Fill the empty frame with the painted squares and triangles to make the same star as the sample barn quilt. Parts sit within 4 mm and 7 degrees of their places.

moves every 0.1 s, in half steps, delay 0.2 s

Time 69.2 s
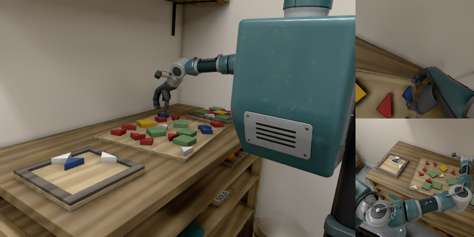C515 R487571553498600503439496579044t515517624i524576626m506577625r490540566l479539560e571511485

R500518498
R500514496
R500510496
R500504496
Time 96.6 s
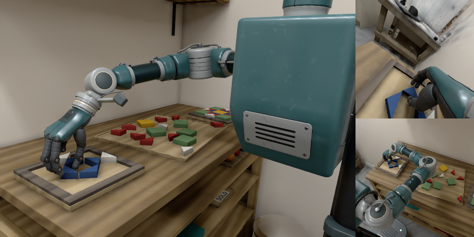C515 R438573398498600497439496421028t515525624i524569626m506568625r490540565l479539559e520512461

R543464528500490500500e534480532
R566470543500486500500
R585478556500482500500
R595484563500478500500
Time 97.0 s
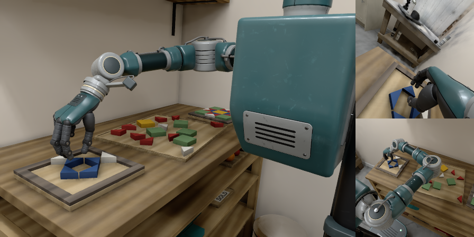C515 R445565402498600497443496418029t515525624i524569626m506568625r490540566l479539560e525507466

R599490565500478498500e590508551
R601494565502478498500e592504543
R601498565502476498500e594506537
R599502565500476498500e593512529
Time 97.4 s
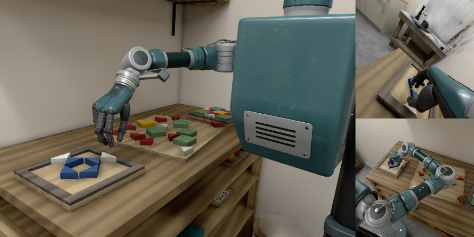C515 R466561416498600497456496410029t515525624i524569626m506568625r490540566l479539560e543508477

R599506565500476498500e595516523
R599510565500478498500e597514517
R599518563500478498500e596510511
R595524561502478498500
